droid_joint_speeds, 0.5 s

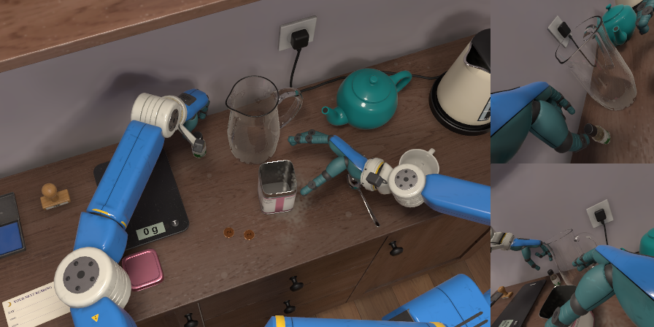R joints 5 85 -30 122 149 4 -1, 520 -235 149, 27 88 -38, 96 -29 1, 96, tips 15 -12 123, 21 106 124, 4 106 125. L joints 79 19 -63 51 81 -54 -7, 710 -85 128, 0 0 -100, -63 78 0, 28, tips 15 -17 124, 15 -77 125, 6 -44 74. Torso joints 581. Base. Camera 73 118 1297, 39 -20 -90, -44 -90 0

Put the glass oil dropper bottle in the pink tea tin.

[-0.04, -0.08, 0.03, 0.01, -0.03, 0.02, 0.00, 0.00, 0.000, 0.000, 0.000, 0.000, 0.000, 0.000, 0.000, 0.000, 0.000, 0.00, 0.01, 0.00, 0.03, -0.01, 0.00, 0.02, 0.71, 0.000, 0.000, 0.000, 0.000, 0.000, 0.000, 0.000, 0.000, 0.000, 0.000, 0.000, 0.000, 0.000]
